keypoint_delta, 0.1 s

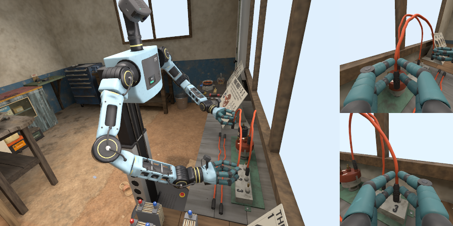R 199 547 523, 100 4 8, 8 -5 -100, 3, tips 18 -9 132, 19 10 132, -19 13 131, -19 -13 131. L 290 500 841, 49 7 -87, -87 2 -49, 3, tips 18 9 132, 19 -10 132, -19 -13 131, -19 13 131. Base. Camera 708, -5 44 89, 99 11 0

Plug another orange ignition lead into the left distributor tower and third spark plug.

R540499495502490489500492497t500516492i500478488m500479490r500520491 L549498463504486501496487497t500484492i500522489m500521490r500480490 B500500500
